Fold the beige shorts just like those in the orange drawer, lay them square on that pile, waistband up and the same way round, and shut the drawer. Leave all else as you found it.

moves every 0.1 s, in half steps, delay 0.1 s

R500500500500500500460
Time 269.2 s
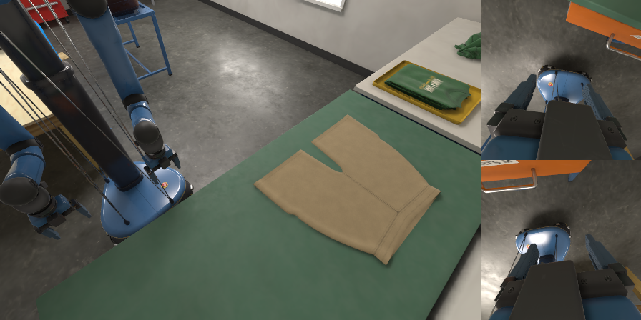C552 R354682321500600500431500428094e303646378 L424681373500600500431500428094e387644440

R503502500497496500460
R507508501493492499460
R510512503490488500500
R513514503487486500500
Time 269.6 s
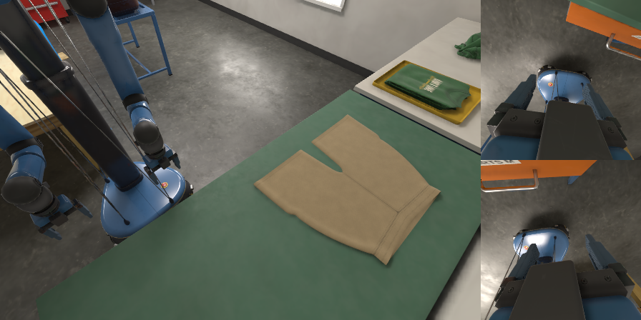C552 R355684321500600495435497424081e302646380 L424681373500600500431500428094e387644440

R513514503487486500464
R516514502486484502500
R516516502484482500500
R516516502484482500500
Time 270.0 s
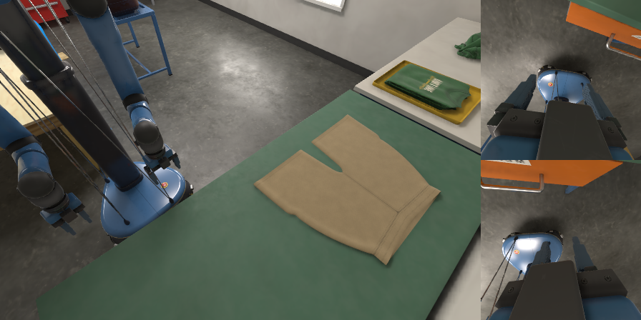C552 R359687321501599485445487418045e299646382 L424681373500600500431500428094e387644440

R518516504484482500500
R518516504484482500500
R519518502483480499500
R520518503483478499500
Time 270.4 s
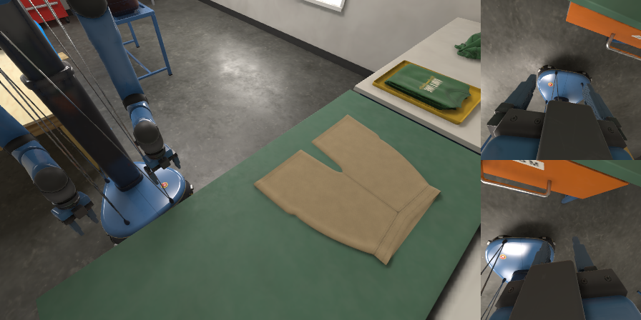C552 R363691322503596472457477413045e296646384 L424681373500600500431500428094e387644440

R522520504482478501500
R522520504482480501500
R522518504482478501500
R523518503480478500500
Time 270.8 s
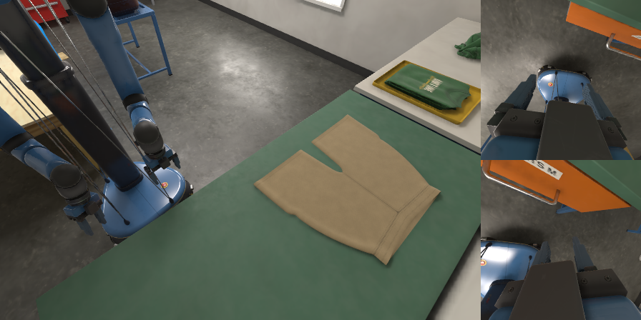C552 R368695323508591460472464411045e293646385 L424681373500600500431500428094e387644440

R522520504480478500500
R523520506480476500500
R525520504480476500500
R523520506482476501500
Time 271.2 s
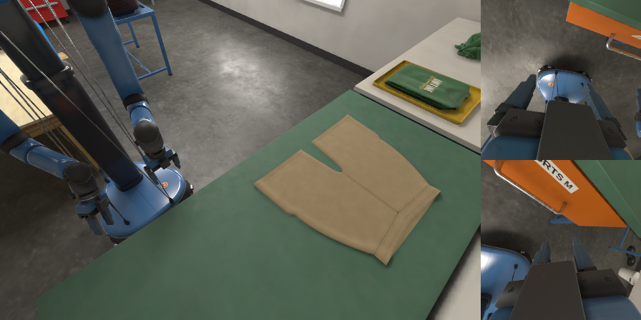C552 R373700324516584448488450414045e290645385 L424681373500600500431500428094e387644440

R523520506482476501500
R523520506480478500500
R523518506480478500500
R523518506482478501500
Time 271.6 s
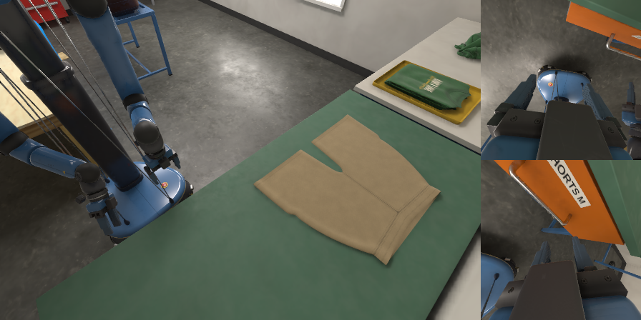C552 R378705325526576440503437422045e288645384 L424681373500600500431500428094e387644440

R523518506482478501500
R525518507483478499500
R522516507483478499500
R521516506483480499500
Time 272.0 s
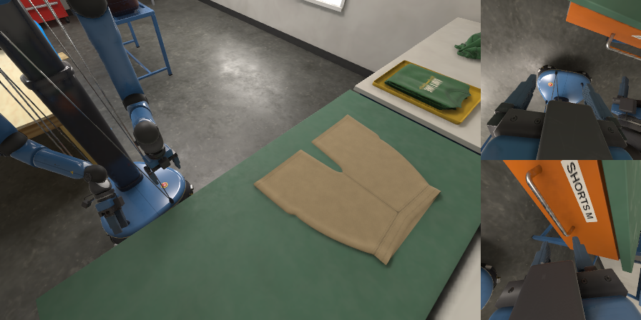C552 R384709326536567435515427433045e288645383 L424681373500600500431500428094e387644440

R521516506484482500500
R521514506484482500500
R518516506484482500500
R518514506486482502500
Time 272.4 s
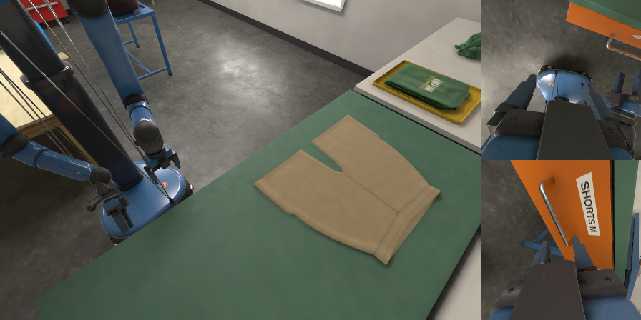C552 R388712328545559433524420446045e290646382 L424681373500600500431500428094e387644440

R518512506487484500500
R516512505487486500500
R513512505487486500500
R513510505490486500500
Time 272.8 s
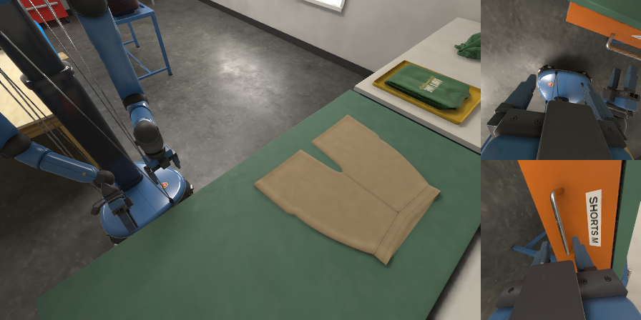C552 R392715329553552433530415458045e292646382 L424681373500600500431500428094e387644440

R510508503494490501500
R504502501497496500500
hold
hold
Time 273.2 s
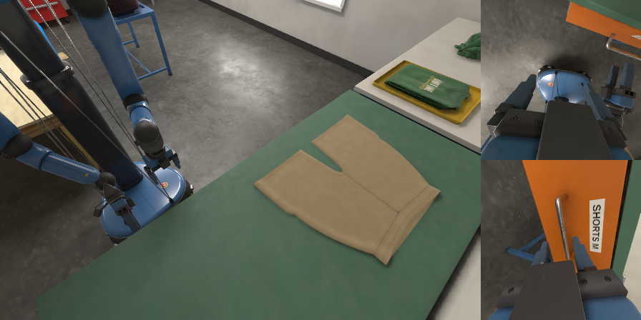C552 R393716329556550434532413461045e293646382 L424681373500600500431500428094e387644440

R501500498
R506504492
R511508486
R516512480
R519514476
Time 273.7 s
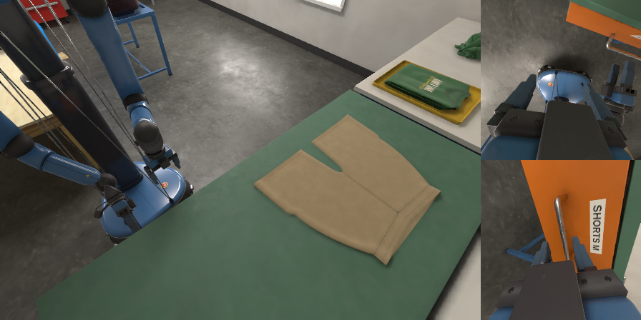C552 R395717327556550434532413461045e296646381 L424681373500600500431500428094e387644440

R521514476
R519514476
R516512480
R514510483
